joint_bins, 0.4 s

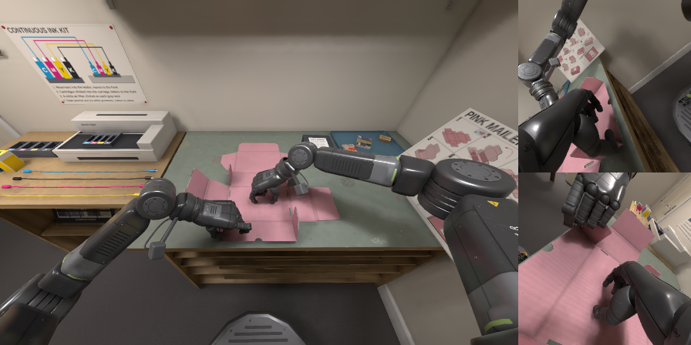R joints 90 31 -96 90 108 -50 -40, 488 -22 17, 1 0 -100, 2 100 0, 26, tips 15 18 124, 15 74 125, 6 44 73, -10 41 64, -22 39 58. L joints 39 41 -36 125 81 -73 -33, 358 67 43, 8 -21 -97, 1 98 -21, 24, tips 20 -20 106, 17 -74 107, 6 -43 74, -10 -41 66, -22 -39 60. Torso joints 219. Base. Head -1 38. Camera 132 -1 509, 71 -1 -70, -1 -100 0

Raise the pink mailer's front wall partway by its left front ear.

128 128 128 128 128 128 128 86 128 128 128 128 128 128 128 128 128 128 128 128 128 128 128 148 119 128 108 137 118 125 64 127 128 128 128 128 128 128 128 128 128 128 128 128 128 128 128 128 128 128 128 128
